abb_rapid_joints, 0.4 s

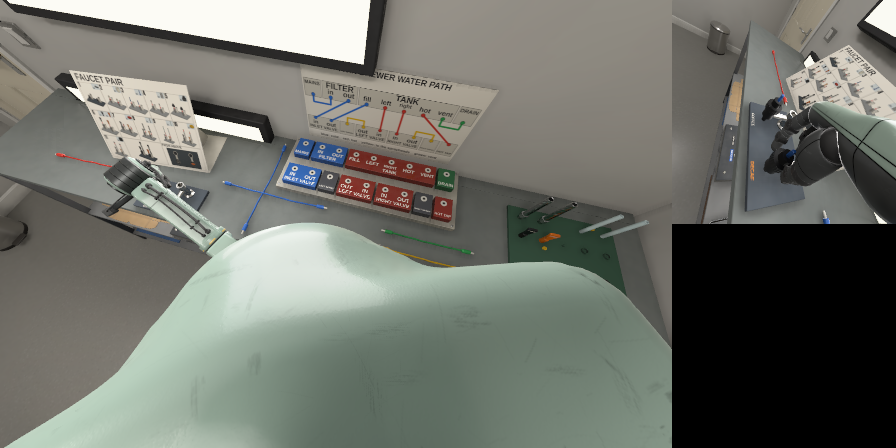R joints -35 31 91 -7 -84 8, 639 388 989, 2 0 -100, 91 42 1, 7, tips 2 37 149, 37 74 151, 9 54 89, -13 49 79. Torso joints 684. Base. Camera 86 -20 1641, 38 -14 -91, -34 -94 0
MoveAbsJ [-35.1,31.1,90.6,-6.5,-84.4,8.4], vmax, fine, tool0;
g_MoveTo 7.1;
Set_thumb [1.7,37.5,148.8];
Set_index [36.8,73.8,150.8];
Set_middle [8.6,53.6,88.8];
Set_ring [-13.4,48.8,79.0];
Set_torso [684.3];
Set_base [0.0,0.0,0.0];

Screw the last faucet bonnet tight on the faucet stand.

MoveAbsJ [-35.2,31.1,90.6,-6.6,-84.5,8.4], vmax, fine, tool0;
g_MoveTo 0.0;
Set_thumb [16.6,38.5,147.6];
Set_index [25.4,73.0,148.5];
Set_middle [8.6,53.5,88.8];
Set_ring [-13.4,48.8,78.3];
